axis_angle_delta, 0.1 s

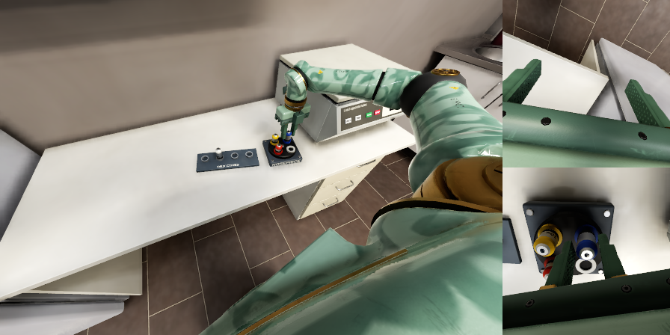R 513 -443 827, 0 -1 -100, -16 -99 1, 31. L 402 404 1004, 0 0 -100, 0 100 0, 110. Base. Head -34 52. Camera 174 -42 1261, 51 -34 -79, -56 -83 0

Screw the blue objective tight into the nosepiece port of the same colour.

right position: -0.1 0.0 0.0; rotation: 0.01 0.02 1.00 27.5
left position: 0.0 0.0 0.0
base: 0.0 0.0 0.0
